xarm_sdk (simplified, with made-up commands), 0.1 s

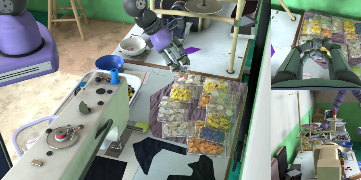R 525 -303 879, 49 -30 -82, -52 -85 0, 0, tips 18 -4 148, 18 7 148, -18 8 148, -18 -10 148. Camera 3 -1165 1532, 30 74 -60, 91 -41 -5
arm.set_servo_cartesian([525.3, -302.5, 879.2, -179.8, -35.2, -31.4])
arm.set_gripper_position(0)
arm.move_thumb(18.4, -3.8, 147.7)
arm.move_index(18.4, 7.5, 148.1)
arm.move_middle(-18.4, 7.8, 148.4)
arm.move_ring(-18.4, -9.7, 148.0)

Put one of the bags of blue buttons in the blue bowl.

arm.set_servo_cartesian([527.6, -251.5, 872.9, -179.9, -35.0, -31.5])
arm.set_gripper_position(3)
arm.move_thumb(18.4, 4.3, 144.0)
arm.move_index(18.4, -3.3, 143.7)
arm.move_middle(-18.4, -3.5, 143.6)
arm.move_ring(-18.4, 1.8, 143.6)
